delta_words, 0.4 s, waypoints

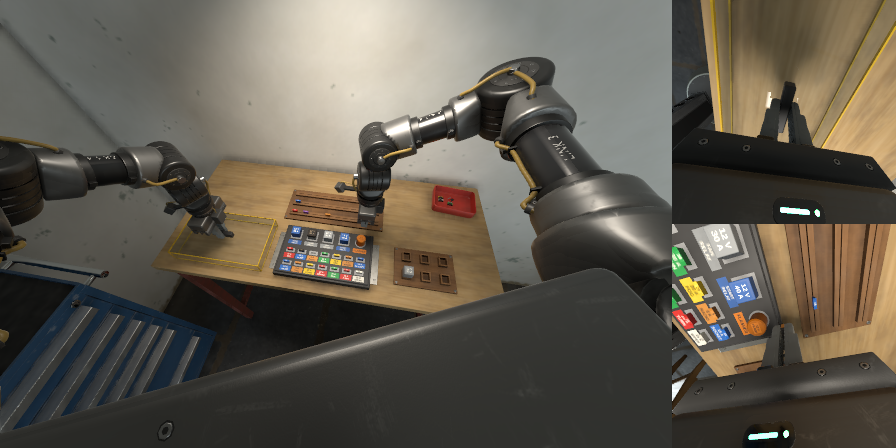R 91 589 405, 1 100 4, 16 -4 99, 4. L -370 618 385, 0 100 0, 16 0 99, 13. Base. Head -14 56. Camera 653, 0 83 56, 100 0 0

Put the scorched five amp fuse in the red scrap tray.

R right 140 away 67 tipaway 2 tipright 1 close 4 L right 1 up 2 close 13 B500500500
